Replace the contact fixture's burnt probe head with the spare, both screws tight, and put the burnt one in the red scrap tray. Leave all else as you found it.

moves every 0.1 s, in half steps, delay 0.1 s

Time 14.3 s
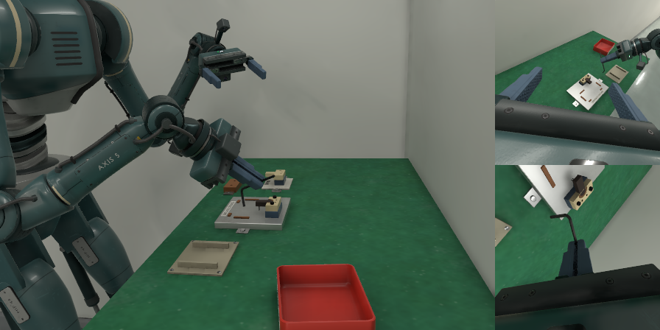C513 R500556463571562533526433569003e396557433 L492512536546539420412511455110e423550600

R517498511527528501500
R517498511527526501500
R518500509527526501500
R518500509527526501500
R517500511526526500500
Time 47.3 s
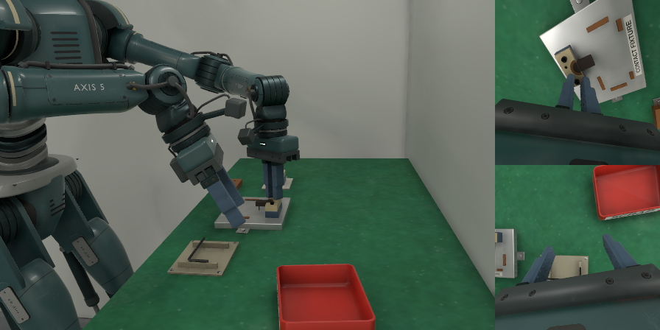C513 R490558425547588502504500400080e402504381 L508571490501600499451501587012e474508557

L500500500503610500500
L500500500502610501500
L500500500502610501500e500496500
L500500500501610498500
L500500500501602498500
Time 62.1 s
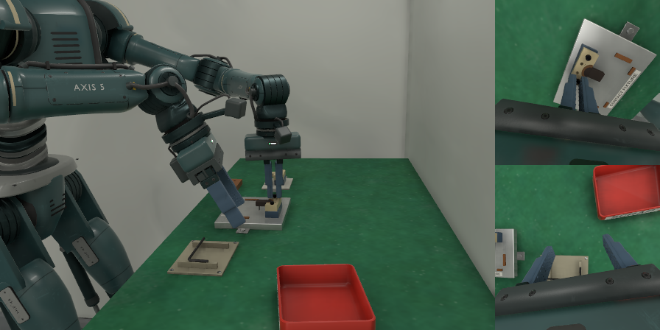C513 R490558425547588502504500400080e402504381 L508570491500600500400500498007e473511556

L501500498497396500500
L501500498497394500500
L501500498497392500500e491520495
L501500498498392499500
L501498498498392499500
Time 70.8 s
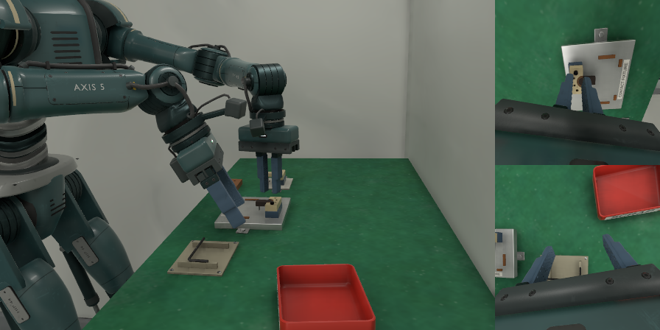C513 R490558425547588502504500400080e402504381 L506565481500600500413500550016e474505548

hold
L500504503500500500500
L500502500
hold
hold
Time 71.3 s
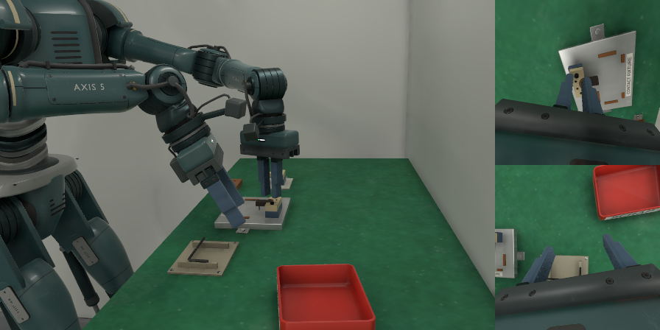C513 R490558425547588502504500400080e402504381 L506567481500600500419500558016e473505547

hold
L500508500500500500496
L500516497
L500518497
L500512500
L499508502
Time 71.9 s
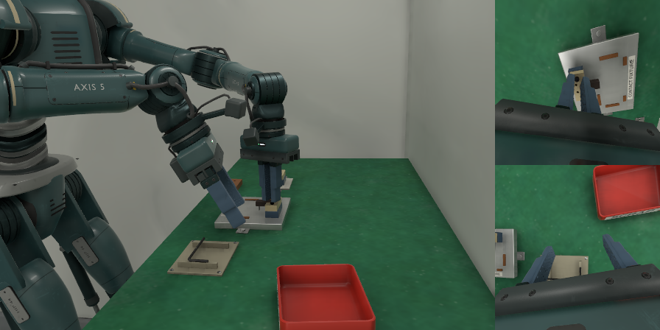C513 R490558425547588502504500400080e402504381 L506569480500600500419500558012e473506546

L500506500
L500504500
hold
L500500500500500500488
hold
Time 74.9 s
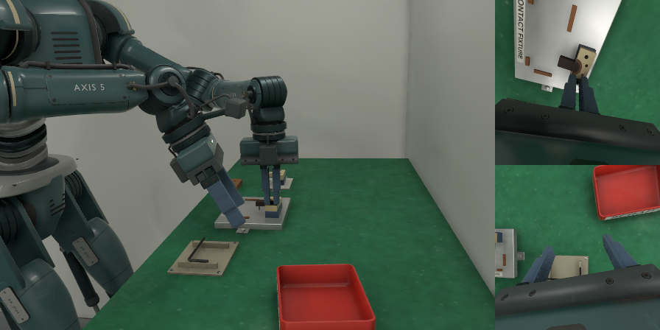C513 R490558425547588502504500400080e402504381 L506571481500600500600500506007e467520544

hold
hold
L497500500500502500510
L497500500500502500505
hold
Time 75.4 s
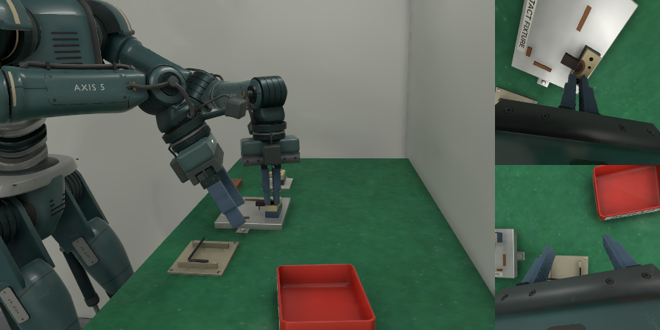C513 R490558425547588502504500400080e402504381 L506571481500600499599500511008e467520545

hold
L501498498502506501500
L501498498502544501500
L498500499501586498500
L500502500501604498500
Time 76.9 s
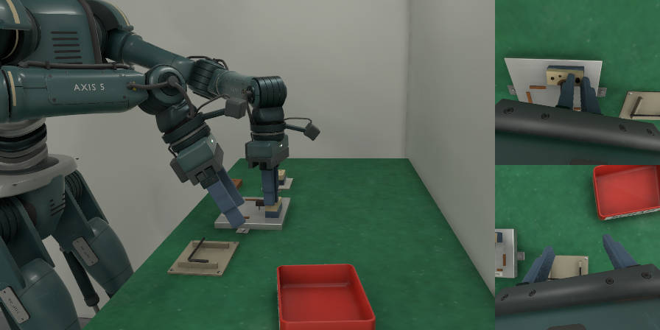C513 R490558425547588502504500400080e402504381 L506571481500600499456499410012e471512546

L500500500501606498500
L500500500502608501500
L502498501502608501500
L500500500501606498500
L500500500501606498500
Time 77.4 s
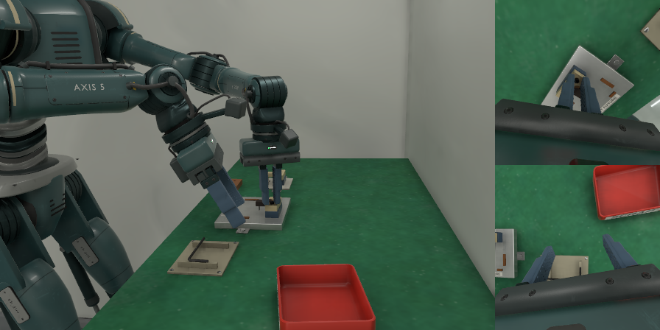C513 R490558425547588502504500400080e402504381 L506571481500600500400500499012e472509547

L500500500502608501500
L500500500502608501500
L500500500500608500500
L500500500500608500500
L500500500501608498500
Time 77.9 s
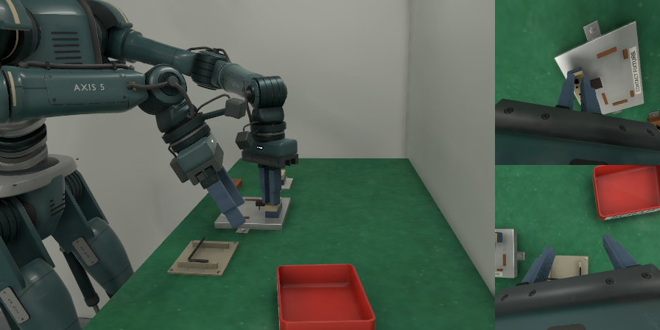C513 R490558425547588502504500400080e402504381 L506571481500600499437500578012e473506547

L500500500501606498500e501500498
L500500500502606501500
L500500500502606501500
L501500498501608498500
L500500500500600500500
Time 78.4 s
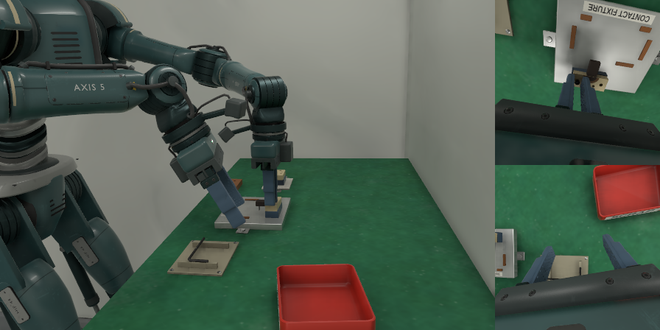C513 R490558425547588502504500400080e402504381 L506571481500600500532500595012e473505547

L500500500500564500500
L502500501500524500500
hold
hold
L500500500500500500488
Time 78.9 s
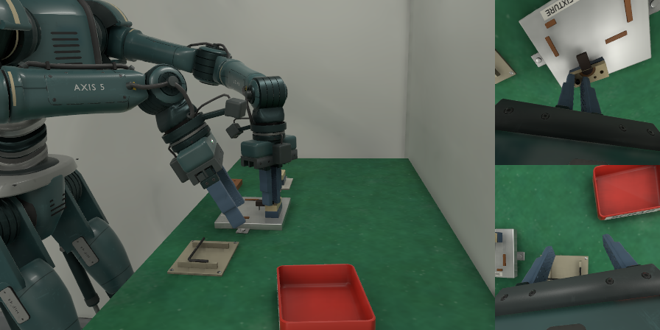C513 R490558425547588502504500400080e402504381 L506571481500600499572501569012e474504547

hold
hold
hold
L498500499500492500500
L498500499500454500500
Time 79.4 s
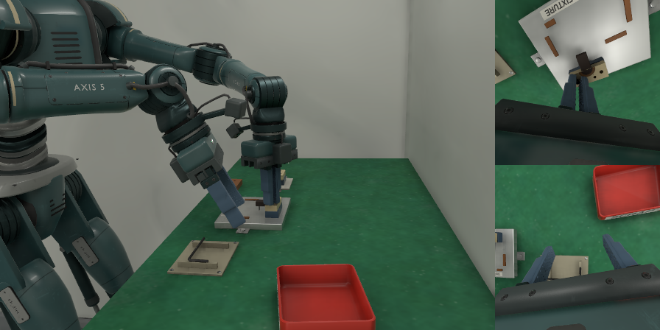C513 R490558425547588502504500400080e402504381 L506571481500600499572501570007e474504547

L498500499500414500500
L498500499500396500500
L500500500499394502500
L500500500497394500500
L500500500497392500500
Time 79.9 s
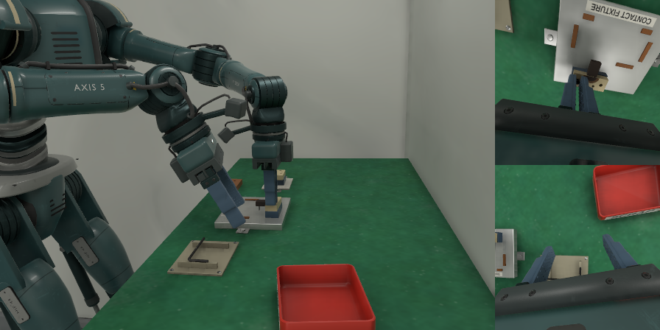C513 R490558425547588502504500400080e402504381 L506571481500600500509500600007e473505546

L499500502499392502500
L499500502500392500500e494514501
L499500502500392500500
L499500502499392502500
L499500502499392502500
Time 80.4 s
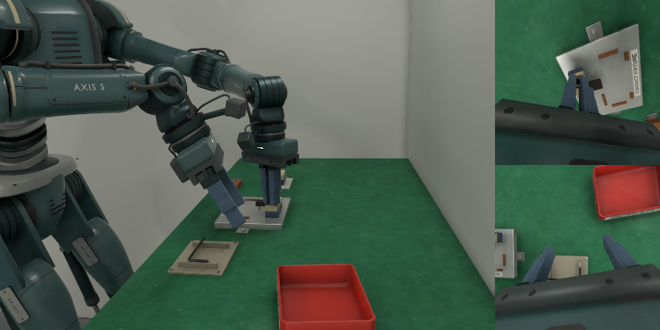C513 R490558425547588502504500400080e402504381 L506571480500600500421500561007e472508546

L498500503500392500500
L498500503500392500500
L498500503499392502500
L498500503499392502500
L498500503499392502500
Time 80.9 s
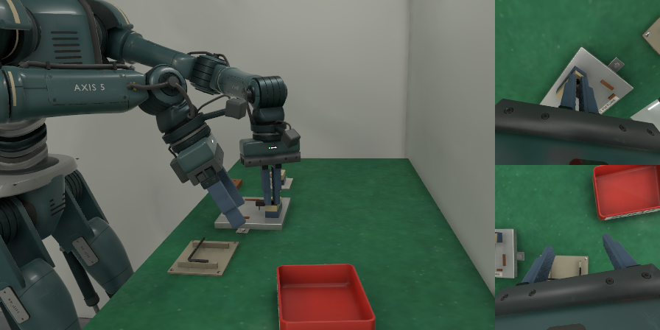C513 R490558425547588502504500400080e402504381 L507571480500600499406500465007e472510547

L496500502500392503500
L496500502500392503500
L496500502499392502500
L496500502499392502500e493520499
L496500502499392502500
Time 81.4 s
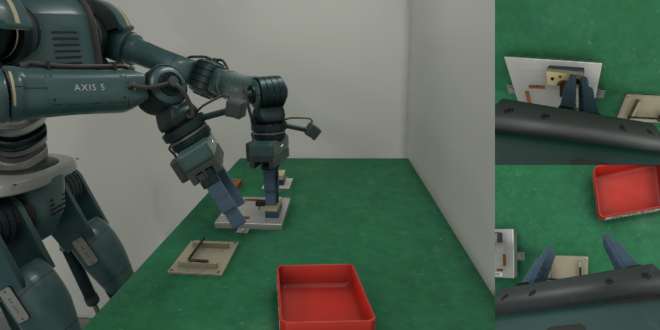C513 R490558425547588502504500400080e402504381 L507571481501600499479499402007e471512546

L496500502500392503500
L496500502499392502500
L497500500499392502500
L497500500499392502500
L497500500499392502500
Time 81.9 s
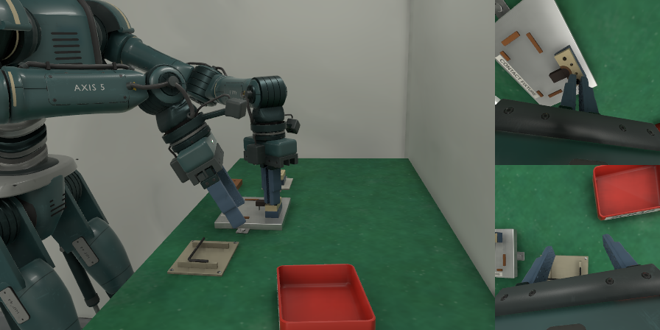C513 R490558425547588502504500400080e402504381 L507571481501600499571499430007e469516546

L497500500499394502500
L497500500499400502510
L497500500499436502505
hold
hold
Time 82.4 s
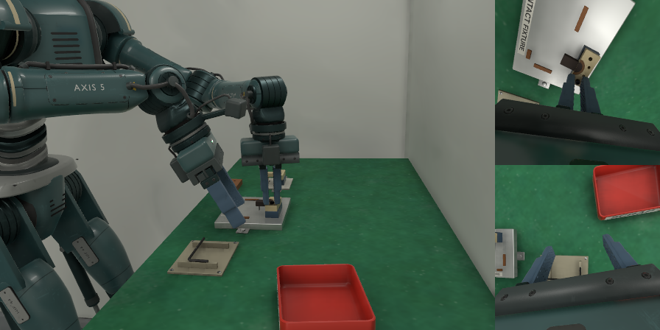C513 R490558425547588502504500400080e402504381 L506571481500600500600500509012e467519544

L500500500500508500500
L500498500500546500500
L501498498500586500500
L501500498501606498500
L500502500501610498500
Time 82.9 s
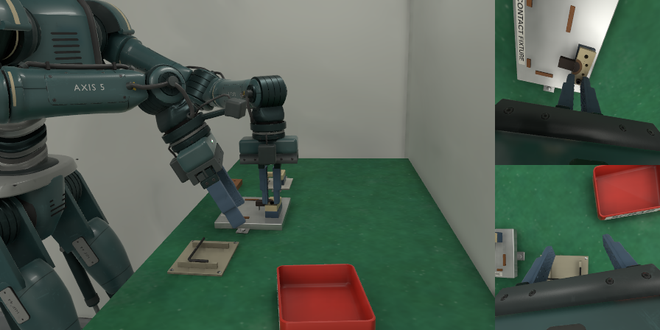C513 R490558425547588502504500400080e402504381 L506571481500600499595500469012e468517545

L500500500501610498500e505492504
L499500502502610501500
L500500500502610501500
L502500501501610498500
L500500500501608498500
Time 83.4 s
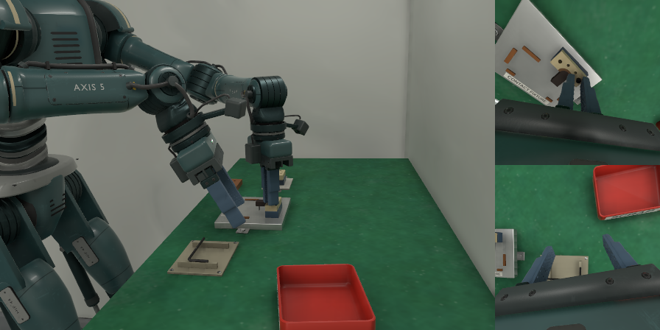C513 R490558425547588502504500400080e402504381 L506571481500600500532500405012e470515546

L500500500500608500500
L500500500500610500500
L500500500501610498500
L500500500501610498500
L500500500502610501500e501494498
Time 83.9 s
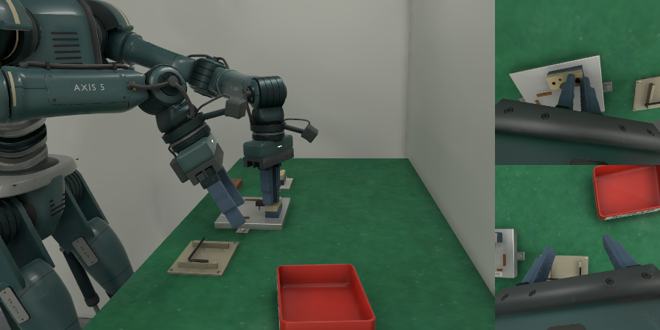C513 R490558425547588502504500400080e402504381 L506571481501600499429500430012e472510547

L500500500502610501500
L500500500501610498500
L502500501501610498500
L500500500502610501500
L498500499502610501500
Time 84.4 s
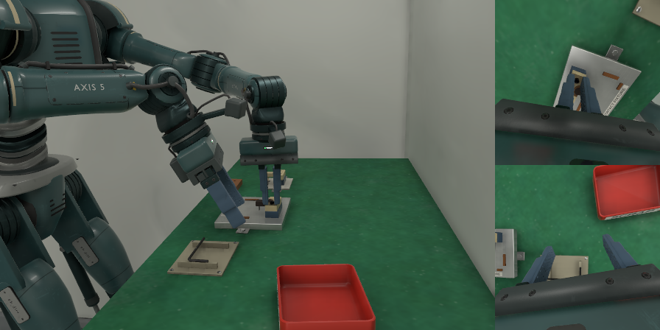C513 R490558425547588502504500400080e402504381 L506571481500600500401500514012e472508547

L500500500500610500500
L500500500500610500500
L500500500501610498500
L500498500501610498500
L500500500502610501500e500498497
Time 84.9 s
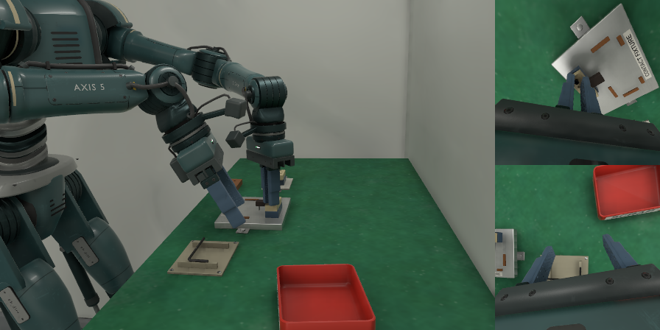C513 R490558425547588502504500400080e402504381 L506571481500600499461501592012e473506547

L500500500502610501500
L498500499500610500500
L500500500501610498500
L500500500501602498500
L500500500500564500500
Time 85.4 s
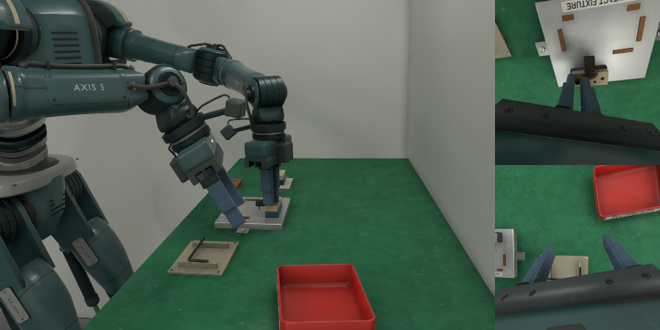C513 R490558425547588502504500400080e402504381 L506571481500600500566500575012e474504547

L502500501500524500500
hold
hold
L500500497
L500500497500500500488
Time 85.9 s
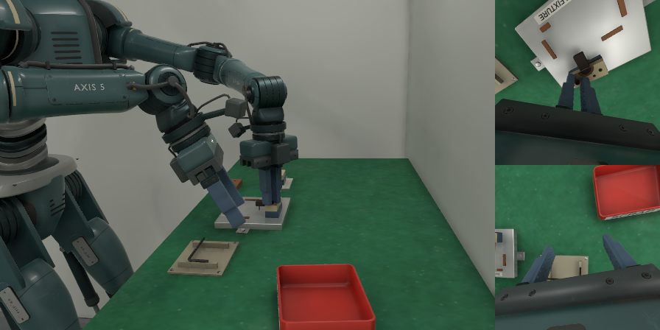C513 R490558425547588502504500400080e402504381 L506571481500600499579500561012e474503547

hold
hold
hold
L498500499500492500500
L498500499500454500500
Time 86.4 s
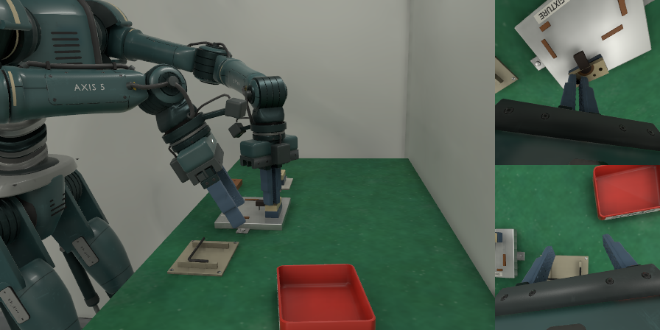C513 R490558425547588502504500400080e402504381 L506571481500600499579500561007e474503547

L498500499499414502500
L498500499499394502500
L498500499499390502500
L498500499497390500500
L497500500497390500500e498514503
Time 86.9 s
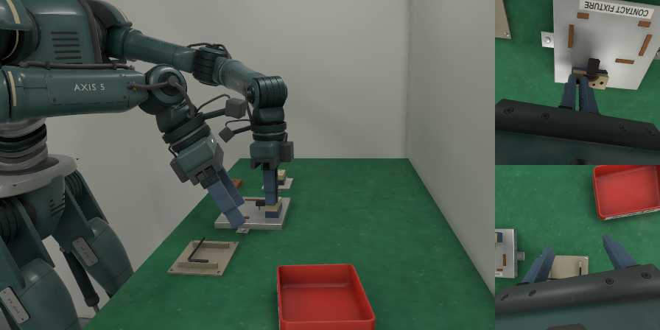C513 R490558425547588502504500400080e402504381 L506571480500600500517500599007e473504546

L497500500497390500500
L497500500499392502500
L497500500499392502500
L497500500499390502500
L497500500499390502500
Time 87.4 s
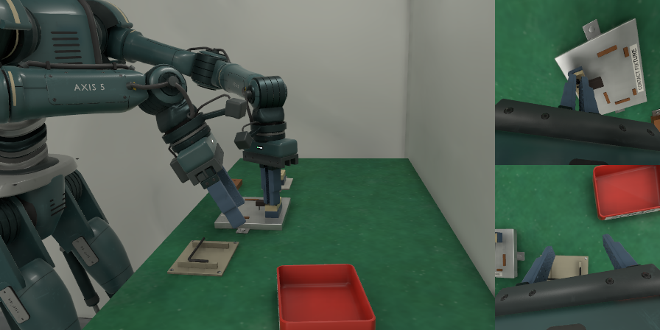C513 R490558425547588502504500400080e402504381 L506571480500600500425500566007e473507546

L497500500497390500500
L497500500497390500500
L497500500499390502500
L497500500499390502500
L497500500499390502500
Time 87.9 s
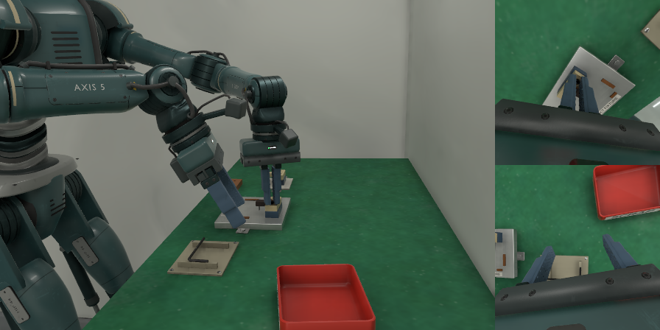C513 R490558425547588502504500400080e402504381 L507571481501600500408500461007e472509546

L496500502499390502500e493518499
L496500502499390502500
L496500502499390502500
L497500500499390502500
L497500500499390502500
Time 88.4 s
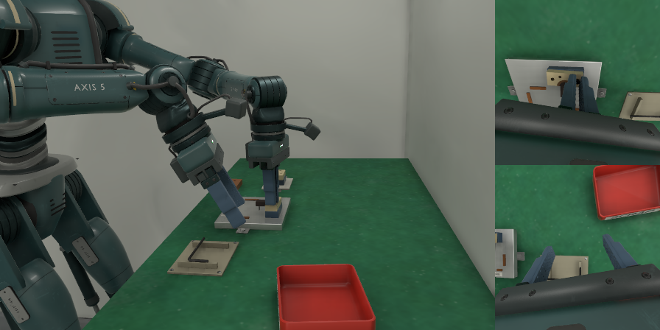C513 R490558425547588502504500400080e402504381 L507571481501600500486500401007e470513546

L497500500499392502500
L497500500498390503500
L497500500496390502500
L497500500499390502500
L497500500499392502500
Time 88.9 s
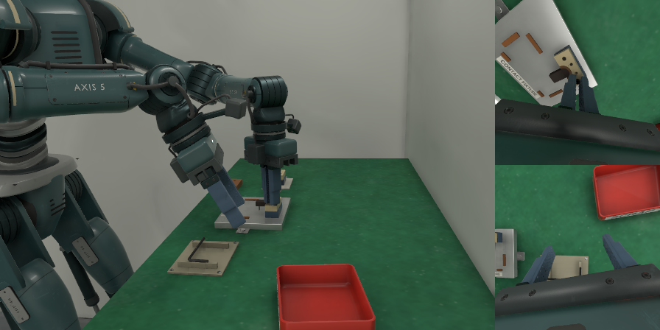C513 R490558425547588502504500400080e402504381 L506571481500600499577499436007e469516545

L497500500499390502500
L497500500499396502510
L497500500499436502505
L499500502500476500500
hold
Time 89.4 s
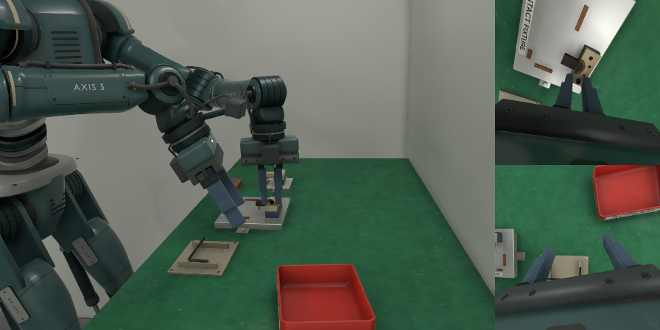C513 R490558425547588502504500400080e402504381 L506571481500600499600500510017e467519545

hold
hold
hold
hold
L500500500500508500500
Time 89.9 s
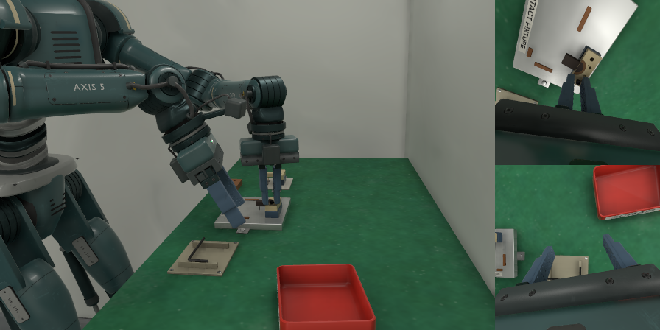C513 R490558425547588502504500400080e402504381 L506571481500600500599500510012e467519545

L500500500500546500500e502500501
L500500500500586500500
L500500500500604500500
L500500500501610498500
L500500500501610498500
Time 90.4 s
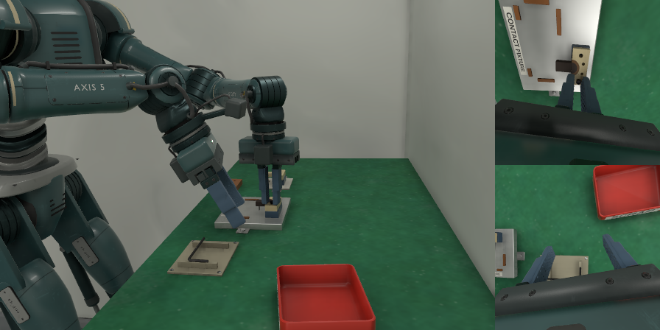C513 R490558425547588502504500400080e402504381 L506571481500600499591500459012e468517545

L500500500503610500500
L501500498503608500500
L500500497500610500500
L500500500500610500500
L502500501501608498500e503494502
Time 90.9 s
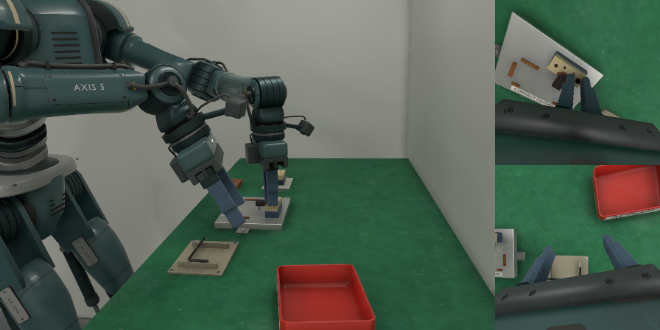C513 R490558425547588502504500400080e402504381 L506571481500600500512500401012e470513546

L500500500503608500500
L498500499502610501500
L500498500500610500500
L502500501500610500500
L500500500501610498500
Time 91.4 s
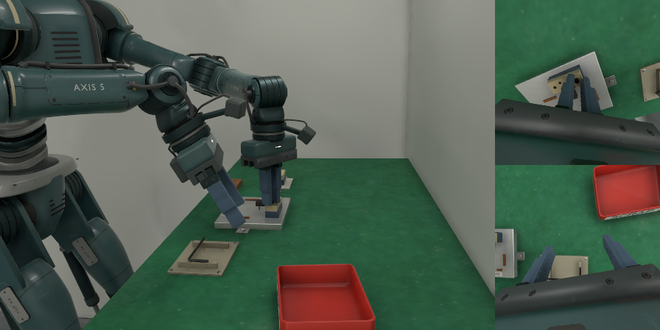C513 R490558425547588502504500400080e402504381 L506571481500600500422500438012e472510546

L500500500501610498500
L500500500502610501500
L500500500502610501500
L500500500500610500500e502498501
L500500500500608500500
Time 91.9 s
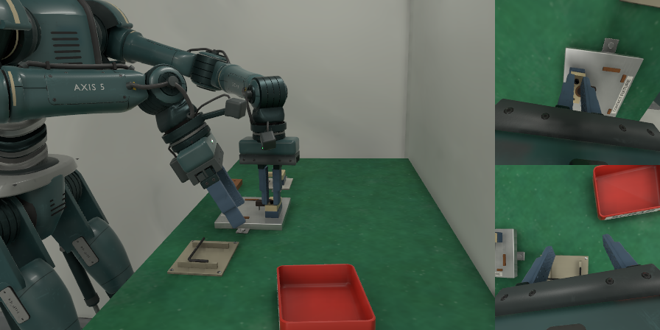C513 R490558425547588502504500400080e402504381 L506571481500600500406500535012e473507546

L500500500501610498500
L500498500501610498500
L500500500502610501500
L500500500502610501500
L500500500501610498500
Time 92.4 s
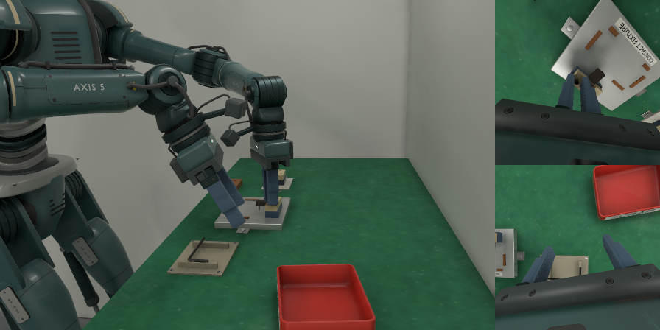C513 R490558425547588502504500400080e402504381 L506570480500600499491500600012e473505546

L500500500501610498500
L500500500502610501500
L500500500502602501500
L500500500500564500500
L500500500500522500500
